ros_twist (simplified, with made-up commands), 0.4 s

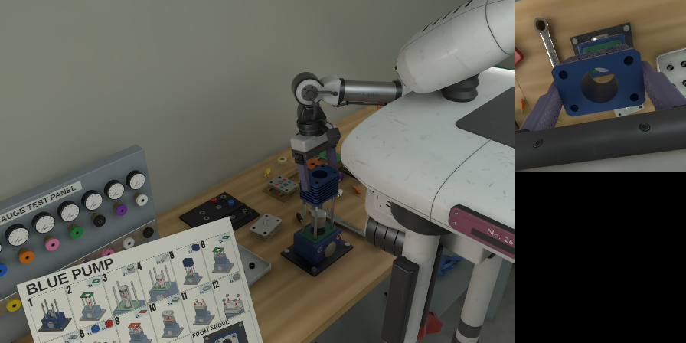R 515 -78 1054, -20 0 -98, -1 100 0, 86. Base. Camera -176 713 1751, 64 -55 -54, -67 -74 -3

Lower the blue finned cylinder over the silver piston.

twist: {linear: {x: 0.000, y: 0.000, z: -0.015}, angular: {x: 0.00, y: 0.00, z: 0.00}}
gripper: {position: 0.076}
cmd_vel: {linear: {x: 0.000, y: 0.000}, angular: {z: 0.000}}
